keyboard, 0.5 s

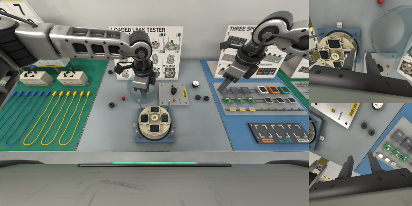R 290 328 290, 0 100 0, 71 0 71, 40. L -40 369 285, 0 100 -1, 21 1 98, 30. Base. Head 0 58. Camera 527, 0 85 53, 100 0 0

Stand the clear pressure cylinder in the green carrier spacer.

L> a12 f37 w44 q24
